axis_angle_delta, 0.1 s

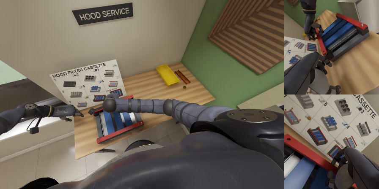R 465 80 85, 4 -5 -100, 100 9 4, 9, tips 17 30 107, 18 62 109, 6 45 63, -10 43 56, -22 42 51. L 439 329 87, 0 0 -100, -7 100 0, 40, tips 15 -9 124, 15 -84 126, 6 -44 74, -10 -40 66, -21 -39 60. Base. Head -18 58. Camera 116 -21 698, 50 -16 -85, -31 -95 0

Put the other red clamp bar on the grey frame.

right position: 0.2 -0.1 0.0; gripper: 0.0; thumb: 0.0 0.2 -0.2; index: 0.1 -0.6 -0.3; middle: 0.0 0.0 0.0; ring: 0.0 0.0 0.0; little: 0.0 0.0 0.0
left gripper: 3.9; thumb: 0.0 0.0 0.0; index: 0.0 0.0 0.0; middle: 0.0 0.0 0.0; ring: 0.0 0.0 0.0; little: 0.0 0.0 0.0
base: 0.0 0.0 0.0
head: -0.2 -0.1
